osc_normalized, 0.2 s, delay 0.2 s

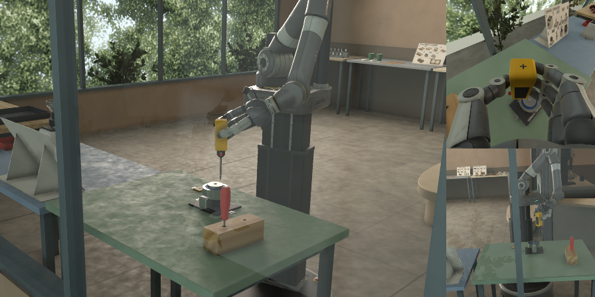R 490 8 1097, 41 -76 -51, -88 -47 0, 36, tips 0 -29 174, 30 29 178, 0 30 178, -30 30 178. Camera 2114 914 1529, -84 -47 -26, -49 87 2

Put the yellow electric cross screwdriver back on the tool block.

[0.203, 0.224, -0.014, -0.005, 0.001, 0.219, 0.73, 0.000, 0.000, 0.000, 0.000, 0.000, 0.000, 0.000, 0.000, 0.000, 0.000, 0.000, 0.000]
